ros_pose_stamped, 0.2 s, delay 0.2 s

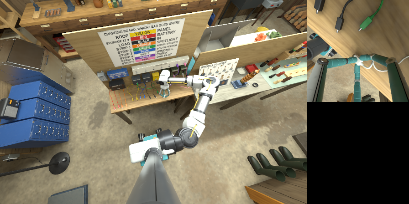R 480 -251 26, -24 -1 -97, 28 -96 -6, 10, tips 0 -8 196, 12 4 198, -12 5 198. Base. Camera 39 -22 1049, 36 -9 -93, -24 -97 0
pose: {position: {x: 0.4802, y: -0.2510, z: 0.0258}, orientation: {x: -0.982, y: -0.143, z: 0.120, w: 0.015}}
gripper: {position: 0.0104}
thumb: {thumb_x: 0.0000, thumb_y: -0.0083, thumb_z: 0.1964}
index: {index_x: 0.0124, index_y: 0.0044, index_z: 0.1981}
middle: {middle_x: -0.0124, middle_y: 0.0051, middle_z: 0.1982}
base: {forward: 0.0000, left: 0.0000, turn_left: 0.000}

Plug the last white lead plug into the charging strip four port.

pose: {position: {x: 0.4806, y: -0.2517, z: 0.0365}, orientation: {x: -0.982, y: -0.143, z: 0.120, w: 0.014}}
gripper: {position: 0.0000}
thumb: {thumb_x: 0.0000, thumb_y: -0.0003, thumb_z: 0.1940}
index: {index_x: -0.0096, index_y: -0.0040, index_z: 0.1881}
middle: {middle_x: 0.0106, middle_y: -0.0042, middle_z: 0.1882}
base: {forward: 0.0002, left: -0.0002, turn_left: 0.001}
